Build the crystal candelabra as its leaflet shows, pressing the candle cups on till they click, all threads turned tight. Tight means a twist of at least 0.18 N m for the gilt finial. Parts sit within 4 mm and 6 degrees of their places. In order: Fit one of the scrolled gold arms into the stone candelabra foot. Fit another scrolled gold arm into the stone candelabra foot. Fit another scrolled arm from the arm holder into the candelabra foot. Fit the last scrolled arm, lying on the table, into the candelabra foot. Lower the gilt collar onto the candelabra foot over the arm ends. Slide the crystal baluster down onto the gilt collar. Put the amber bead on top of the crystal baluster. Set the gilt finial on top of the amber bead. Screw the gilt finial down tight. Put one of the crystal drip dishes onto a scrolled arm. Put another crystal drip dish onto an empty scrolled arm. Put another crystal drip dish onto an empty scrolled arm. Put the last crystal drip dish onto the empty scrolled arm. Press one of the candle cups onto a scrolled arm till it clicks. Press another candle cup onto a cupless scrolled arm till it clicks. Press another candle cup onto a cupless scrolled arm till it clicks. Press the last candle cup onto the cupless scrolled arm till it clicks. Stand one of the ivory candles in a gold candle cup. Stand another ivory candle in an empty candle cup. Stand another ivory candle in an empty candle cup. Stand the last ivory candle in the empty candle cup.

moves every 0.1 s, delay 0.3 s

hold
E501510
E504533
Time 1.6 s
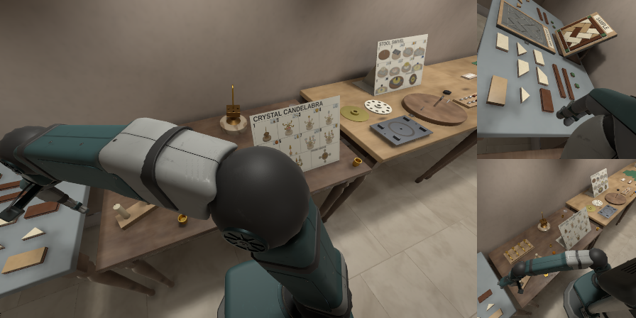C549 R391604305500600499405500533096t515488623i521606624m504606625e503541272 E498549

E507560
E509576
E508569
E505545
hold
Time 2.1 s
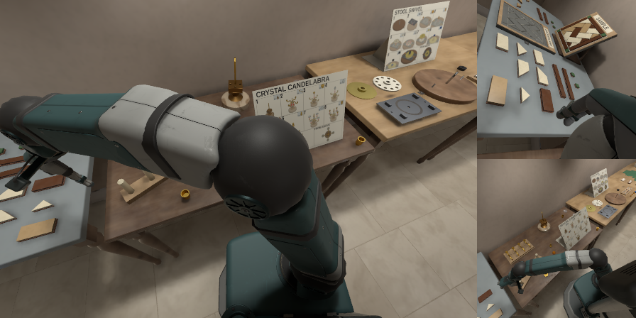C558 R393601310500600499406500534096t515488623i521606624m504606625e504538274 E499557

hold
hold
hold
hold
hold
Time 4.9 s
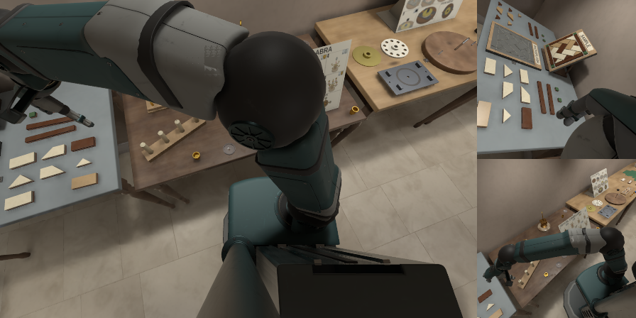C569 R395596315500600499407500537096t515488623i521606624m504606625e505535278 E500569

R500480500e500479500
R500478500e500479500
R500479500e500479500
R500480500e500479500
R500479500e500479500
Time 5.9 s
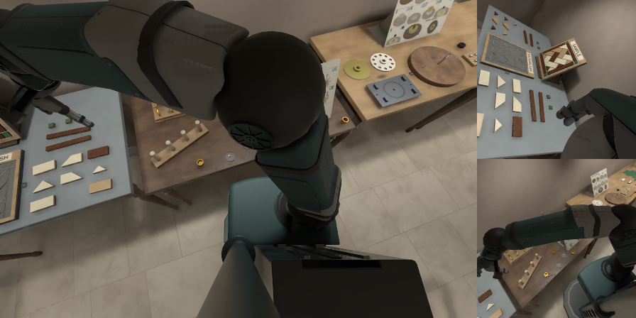C569 R395596315500600499407500537096t515488623i521606624m504606625e505535278 E500569

R500480500e500479500
R500479500e500479500
R500479500e500479500
R501479500e500479500
R501479500e500479500
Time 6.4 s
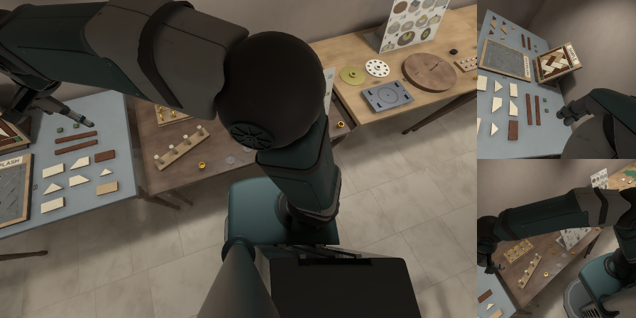C569 R395596315500600499407500537096t515488623i521606624m504606625e505536278 E500569

R500478500e500479500
R500479500e500479500
R500482500e500479500
R500485500e499479500
R500489500e500485500
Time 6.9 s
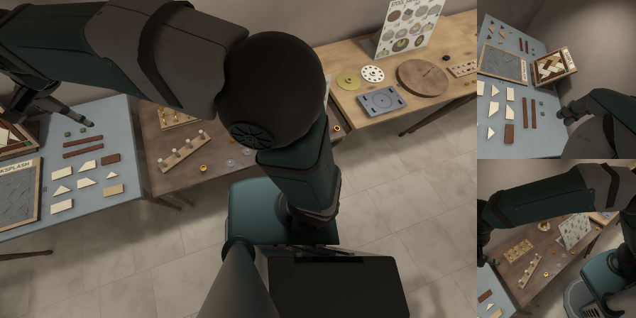C569 R395596316500600499407500537096t515488623i521606624m504606625e505535278 E500569

R500493500e500491500
R501496500
hold
hold
R500499500
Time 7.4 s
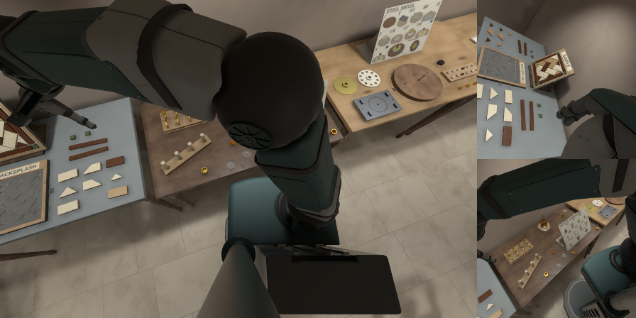C569 R394598315500600499407500537096t515488623i521606624m504606625e505535278 E500569

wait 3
Ri501500500
Ri502500500m501500500
Rm502500500
Rm502500500
hold
Ri501500500
hold
Rt500502501i501497501m500498500
R506502503500501500500t500504501i500492501m500495500
R515505506500502500500t500505501
R527509512500504500500t500506501i500494500m500495500
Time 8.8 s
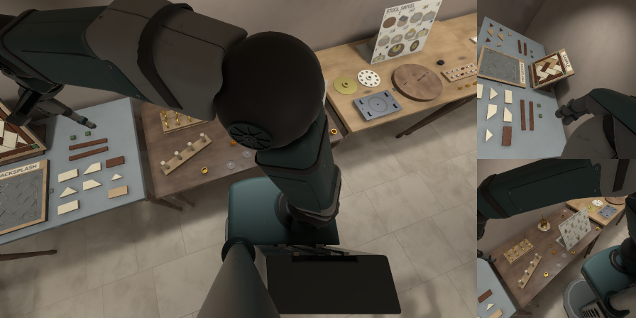C569 R395598315500600499407500537096t515488623i524605624m506606625e505535278 E500569

R537512518500506499500t500505501i500496500m500495500
R544515521499507498500i500495500m500495500
R547517523499508497500t500502500i500495500m500495500
R548517524498508496500i500495500m500495500
R549517525498509495500i500495500m500495500
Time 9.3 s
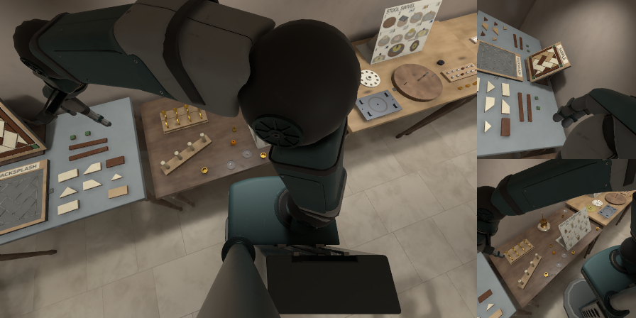C569 R405602320500600499409500542089t515494624i524596625m506600625e512532277 E500569

R550517526498510495500t500501499i500495500m500495500
R550518526498510496500t500503500i500495500m500495500
R550518526498510496500t500504500i500495500m500495500
R550517526497511496500t500504500i500495500m500495500
R550517526497512496500t500504500i500495500m500495500
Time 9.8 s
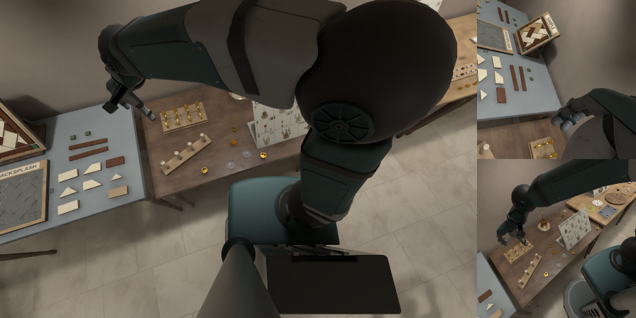C569 R430611331506600495417508556078t515497625i524588625m506592625e524528276 E500569

R551518527497512496500t500504500i500495500m500495500
R551518527497512496500t500504500i500495500m501495500
R551517527497512496500t500504500i500495500m501495500
R551517527496513496500t500504500i500495500m500495500
R552518527496514497500t500504500i500495500m500495500
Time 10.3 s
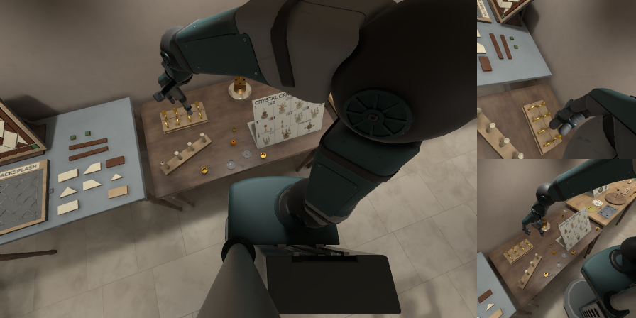C569 R457621343510599488431516571065t515503625i524581625m506585625e530527275 E500569

R552518527496514497500t500504500i500495500m500495500
R553518526496514497500t500504500i500495500m500495500
R553518527496514497500t500505500i500495500m500495500
R553518527496514498500t500505500i500495500m500495500
R553518527496514498500t500505500i500495500m500495500
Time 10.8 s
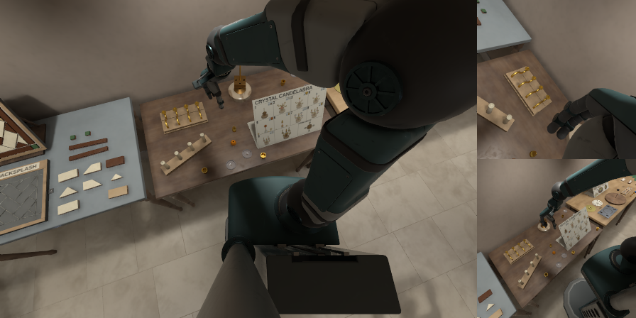C569 R482630356511597478452525584052t515508625i524573625m506577625e533527279 E500569

R553518526496514498500t500505500i500495500m500495500
R553518526496513498500t500506500i500495500m500495500
R554518526496513499500t500506500i500495500m500495500
R554518526496513499500t500506500i500495500m500495500
R553518526496513499500t500506500i500495500m500495500
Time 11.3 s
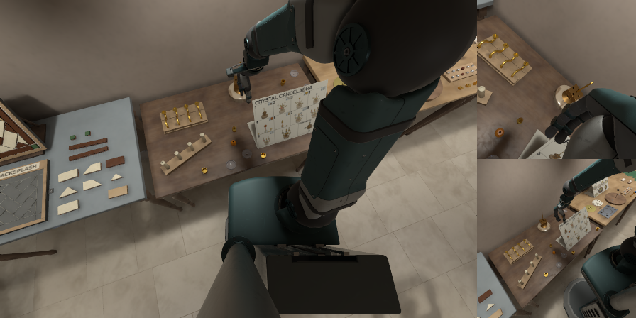C569 R509640368508594468476533591038t515515625i524566625m506570625e535530290 E500569

R553518525497512499500t500506500i500494500m500495500
R553518525497512500500t499506500i500494500m500495500
R551517524498511500500t499506500i500494500m500495500
R547517522499509500500t500506500i500494500m500495500
R537513517499507500500t500506500m500495500
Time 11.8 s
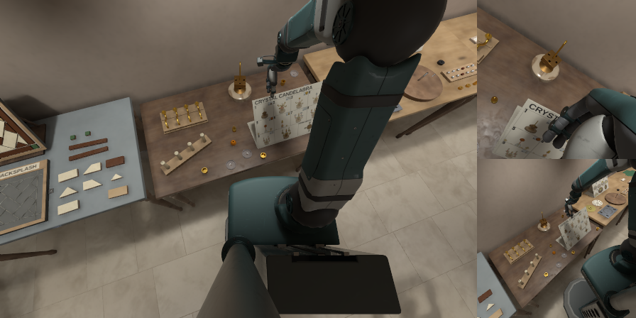C569 R533648379501592460497540592023t516523625i524559626m506563625e541536305 E500569

R526509512500505500500t500506500m500495500
R515504506t500506500m500494500
Rt500506500
R502500500t500506500
Rt500506500
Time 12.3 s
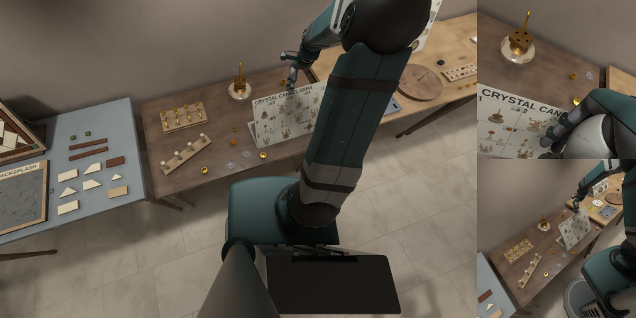C569 R555656389494590457513544589007t515531625i524551626m506555626e549543316 E500569

R500500501500501500500t500505499i500499499m500499499
Rt502517494i498492497m499493496 B505500499
R500500500500500500500t503527487i496487494m498488493 B516500497
Rt504533482i495484492m498485490 B530500494
Rt503522490i497489495m498490495 B542500492
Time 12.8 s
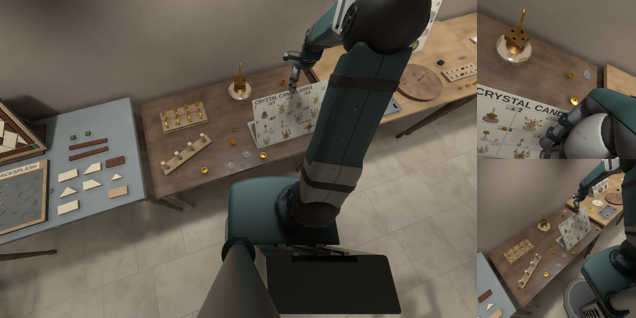C569 R558657390493590457514543589000t515540625i524550626m506550626e550544317 E500569

Rt502514493i498493496m497495497 B552499490
Rt501506496i499496498m499498499 B559499488
Rt500497500i499501500m501502501 B562499489
B560499490
Rm500502501 B555500490
